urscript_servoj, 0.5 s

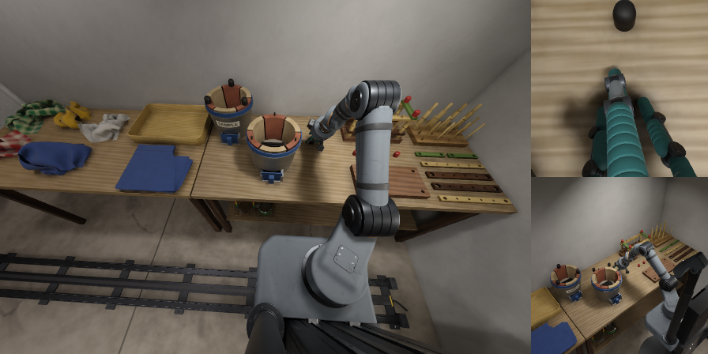R joints 34 -37 46 101 44 5 -82, 724 -39 24, 49 9 -87, 57 -78 25, 47. Torso joints 645. Base. Camera 9 173 725, 54 3 -84, 6 -100 0
servoj([0.5857, -0.6432, 0.8061, 1.7579, 0.7595, 0.0929, -1.4241])
rq_move(161)
set_torso([0.645])
set_base([0.000, 0.000, 0.0000])

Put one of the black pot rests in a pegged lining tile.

servoj([0.5885, -0.6452, 0.8065, 1.7572, 0.7591, 0.0933, -1.4247])
rq_move(240)
